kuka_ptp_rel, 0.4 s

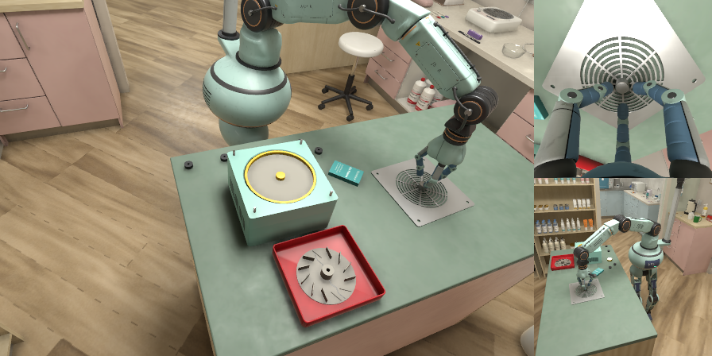R joints 64 64 51 4 63 9, 292 -614 908, 0 0 -100, 26 -97 0, 34, tips 0 -25 147, 21 12 147, -22 12 147. Torso joints 318. Base. Camera -414 -1019 1560, 29 61 -74, 93 -35 7

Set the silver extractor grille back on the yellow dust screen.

PTP_REL {A1 -0.14, A2 2.12, A3 -0.20, A4 0.08, A5 -1.93, A6 -0.03}
GRIP(33.9)
